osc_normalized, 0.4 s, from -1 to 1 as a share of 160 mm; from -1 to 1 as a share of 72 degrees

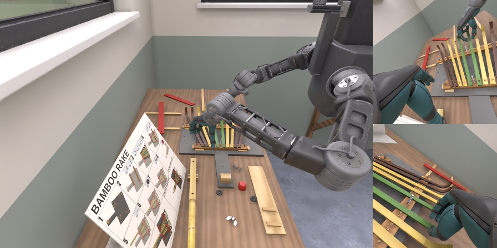R 483 -45 44, 0 0 -100, 99 12 0, 17, tips 15 31 124, 23 62 125, 7 63 125, -10 40 66. L 529 303 121, 0 0 -100, -65 76 0, 96, tips 15 12 123, 21 -106 124, 4 -106 125, -13 -107 122. Base. Camera 447 1032 650, 18 -83 -54, -98 -21 0

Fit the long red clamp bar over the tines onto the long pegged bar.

[-0.002, -0.003, 0.288, 0.000, 0.000, 0.000, 0.64, 0.000, 0.000, 0.000, 0.000, 0.000, 0.000, 0.000, 0.000, 0.000, 0.000, 0.000, 0.000, 0.000, 0.000, 0.000, 0.000, 0.000, 0.000, -1.00, 0.000, 0.000, 0.000, 0.000, 0.000, 0.000, 0.000, 0.000, 0.000, 0.000, 0.000, 0.000, 0.000, 0.000, 0.000]
